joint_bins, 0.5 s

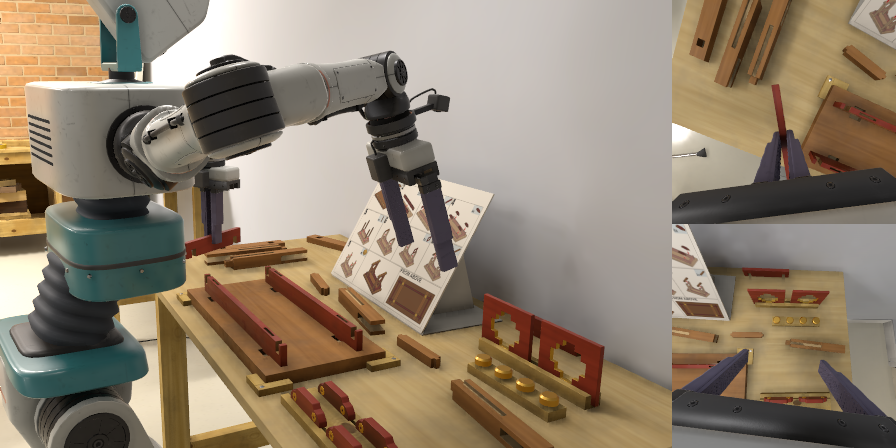R joints 39 106 -25 125 -83 81 -137, 366 -442 238, 30 -8 -95, -26 -97 0, 128. L joints 99 62 -102 134 -90 85 -85, 327 232 116, 0 1 -100, 41 -91 -1, 11. Torso joints 337. Base. Camera -282 -1159 494, 55 80 -22, 83 -56 1

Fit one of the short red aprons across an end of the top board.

128 128 127 128 128 127 128 255 126 70 132 111 132 123 97 0 129 128 128 128
